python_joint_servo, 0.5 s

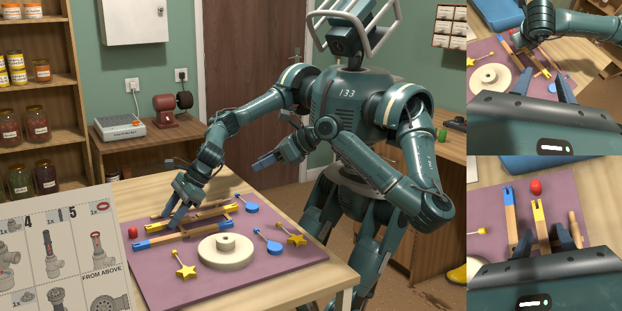R joints 72 9 -74 66 -145 79 62, 661 -60 41, 58 -14 -80, -14 -99 7, 47. L joints 49 43 -38 131 -116 69 13, 442 61 190, 49 -67 -56, -82 -57 -4, 47. Torso joints 390. Base. Camera 1115 916 639, -53 -77 -36, -82 57 -1
right.servo_j([1.259, 0.161, -1.299, 1.144, -2.535, 1.387, 1.088])
right.gripper.move(0.047)
left.servo_j([0.856, 0.752, -0.666, 2.281, -2.028, 1.210, 0.223])
left.gripper.move(0.047)
torso.move(0.390)
base.move(0.000, 0.000, 0.000)

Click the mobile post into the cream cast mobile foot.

right.servo_j([1.280, 0.236, -1.273, 1.319, -2.514, 1.484, 1.127])
right.gripper.move(0.038)
left.servo_j([0.856, 0.751, -0.667, 2.280, -2.029, 1.210, 0.223])
